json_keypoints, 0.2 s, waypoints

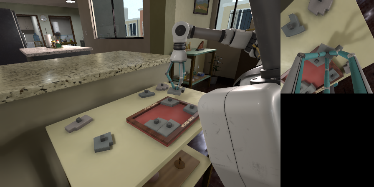R 558 -312 821, 0 0 -100, -87 -50 0, 15, tips 0 -12 198, 13 6 199, -13 6 199. Base. Camera 82 280 1104, 75 -53 -39, -59 -80 -4
{"arm": {"points": [557.7, -312.3, 941.4, 573.1, -303.5, 821.4, 543.1, -320.7, 821.3], "thumb": [0.0, -12.2, 197.5], "index": [13.4, 6.0, 198.8], "middle": [-12.9, 5.7, 198.6]}, "base": [0.0, 0.0, 0.000]}

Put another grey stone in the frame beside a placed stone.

{"arm": {"points": [541.7, -236.9, 943.9, 551.2, -232.6, 824.0, 532.9, -240.7, 823.9], "thumb": [0.0, -3.6, 194.6], "index": [-3.4, -1.8, 192.4], "middle": [3.1, -2.0, 192.3]}, "base": [0.0, 0.1, 0.000]}
